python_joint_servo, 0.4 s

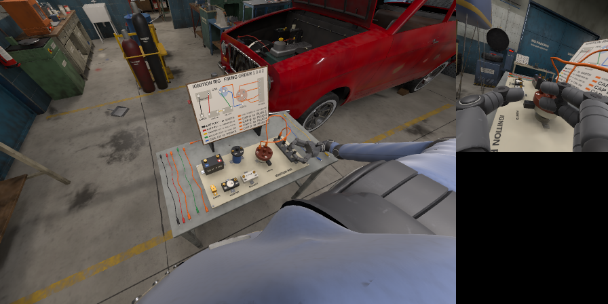R joints -10 76 -39 73 24 91 141, 468 -635 989, 21 98 3, 95 -22 22, 26, tips 0 -25 159, 15 23 160, -15 24 160. Torso joints 915. Base. Camera 122 -44 1724, 56 -26 -79, -43 -90 -1
arm.servo_j([-0.167, 1.322, -0.681, 1.272, 0.420, 1.594, 2.461])
arm.gripper.move(0.026)
arm.move_thumb(0.000, -0.025, 0.159)
arm.move_index(0.015, 0.023, 0.160)
arm.move_middle(-0.015, 0.024, 0.160)
torso.move(0.915)
base.move(0.000, 0.000, 0.000)

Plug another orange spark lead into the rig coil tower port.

arm.servo_j([-0.159, 1.316, -0.684, 1.262, 0.417, 1.601, 2.463])
arm.move_thumb(0.000, -0.026, 0.159)
base.move(-0.051, 0.092, -0.027)
